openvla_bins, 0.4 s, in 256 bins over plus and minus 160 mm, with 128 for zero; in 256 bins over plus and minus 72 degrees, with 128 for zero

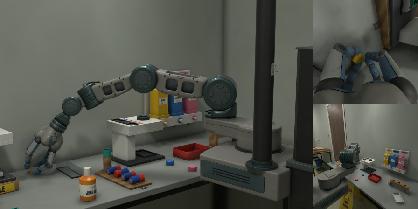R -454 219 1730, -58 82 -1, -72 -50 47, 21, tips 0 -32 157, 10 0 157, 0 9 157, -32 0 157. Base. Camera 528, -1 -99 -16

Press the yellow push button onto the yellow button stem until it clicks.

133 91 126 128 128 128 8 128 134 125 120 128 122 128 120 122 137 128 124 128 128 128
